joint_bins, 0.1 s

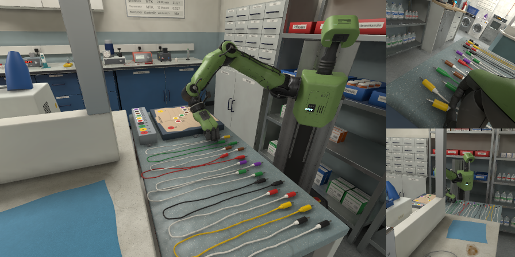R joints -37 130 82 58 94, 490 -366 -5, -15 10 -98, 55 84 0, 0, tips 17 38 105, 19 52 107, 6 44 69, -10 40 61. Torso joints 466. Base. Camera 1164 -96 411, -79 -42 -45, -48 88 1

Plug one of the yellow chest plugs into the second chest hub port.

131 128 124 133 129 0 128 128 128 128 128 128 128 128 127 128 128 127 128 128 128 128
